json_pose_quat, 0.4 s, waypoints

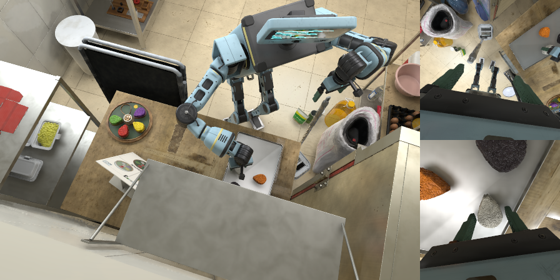R 501 -356 826, 0 -1 -100, -16 -99 1, 64. L 430 40 1203, 0 0 -100, 0 -100 0, 110. Base. Camera 798 -651 2247, -32 14 -94, 37 93 1
{"right": {"position": [0.501, -0.356, 0.826], "rotation": [0.004, 0.997, -0.083, -0.001], "gripper": 0.064}, "left": {"position": [0.430, 0.040, 1.203], "rotation": [0.000, 1.000, 0.000, 0.000], "gripper": 0.110}, "base": [0.000, 0.000, 0.000]}

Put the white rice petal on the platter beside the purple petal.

{"right": {"rotation": [0.003, 0.996, -0.084, -0.001], "gripper": 0.044}}
